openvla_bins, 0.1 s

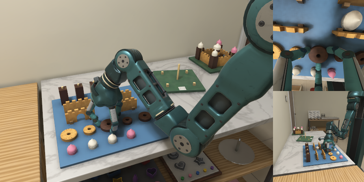R -93 109 762, -1 86 52, 100 3 -5, 52, tips 0 -35 152, 30 17 152, -29 17 152. Base. Camera 514, 0 -85 -52

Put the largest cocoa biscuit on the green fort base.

128 126 127 128 128 128 64 128 128 128 128 128 128 128 128 128 128 128 128
